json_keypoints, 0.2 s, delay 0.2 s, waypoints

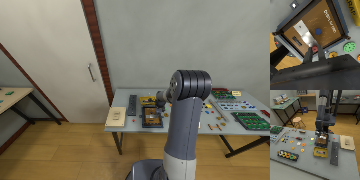R 477 -25 850, 0 -1 -100, 95 -30 0, 19. Base. Camera 26 155 1505, 77 1 -64, 2 -100 0
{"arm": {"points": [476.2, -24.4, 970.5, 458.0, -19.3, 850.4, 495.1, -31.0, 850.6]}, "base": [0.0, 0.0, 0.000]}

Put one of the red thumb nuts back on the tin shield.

{"arm": {"points": [476.2, -24.3, 969.8, 470.7, -10.2, 849.7, 482.5, -40.0, 849.9]}, "base": [0.1, 0.2, 0.001]}
